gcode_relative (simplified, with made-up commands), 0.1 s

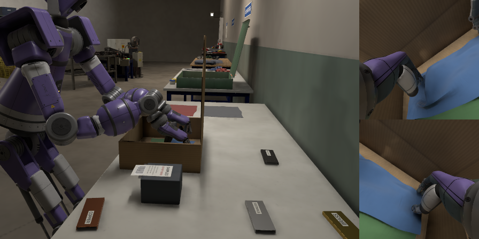R 543 -128 830, 2 0 -100, 100 -1 2, 40, tips 15 19 124, 21 74 125, 4 74 125, -13 75 121. L 551 82 827, 17 5 -98, -98 2 -17, 0, tips 21 -44 80, 17 -47 124, 6 -44 75, -10 -40 66. Base. Camera 640 -1192 1251, -8 96 -25, 100 9 1

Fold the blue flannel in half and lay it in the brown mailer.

T1 G91 G1 X0.0 Y0.0 Z-0.3 A0.0 B0.0 C0.0 S39.4
